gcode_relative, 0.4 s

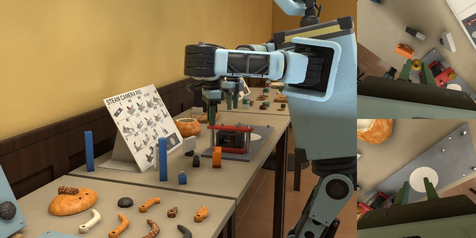R 393 -249 1000, 1 0 -100, -35 -94 -1, 37. L 365 140 1021, 0 -1 -100, 53 -84 1, 27. Base. Camera -127 1586 1376, 39 -89 -22, -92 -39 -2

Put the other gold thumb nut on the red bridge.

T2 G91 G1 X-67.0 Y-79.2 Z10.8 A0.0 B0.5 C-18.9 S0.2
